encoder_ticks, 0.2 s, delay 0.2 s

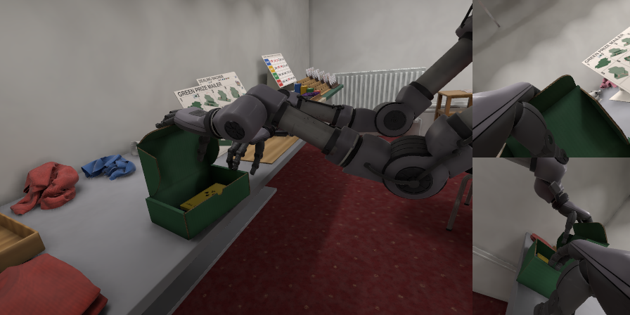R joints 37 -12 70 50 -72 -63, 652 26 839, 22 49 -85, 34 77 53, 71, tips 15 4 124, 24 89 126, 5 90 125, -11 40 66, -27 38 60. L joints 36 -9 83 17 -43 -22, 755 136 958, 64 -21 -73, -70 23 -68, 96, tips 15 12 123, 25 -96 127, 5 -106 125, -16 -107 121, -40 -104 102. Torso joints 366. Base. Camera 367 690 1150, 39 -85 -36, -92 -38 -11
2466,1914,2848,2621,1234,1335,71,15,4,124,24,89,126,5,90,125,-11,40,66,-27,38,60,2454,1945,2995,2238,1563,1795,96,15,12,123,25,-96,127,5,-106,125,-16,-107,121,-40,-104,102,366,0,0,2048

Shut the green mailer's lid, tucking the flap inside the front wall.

2464,1912,2843,2608,1231,1339,56,15,4,124,24,88,125,5,80,125,-11,40,66,-27,38,59,2491,1945,3005,2178,1417,1851,96,15,12,124,26,-105,124,5,-106,126,-16,-107,121,-40,-103,103,366,0,0,2048
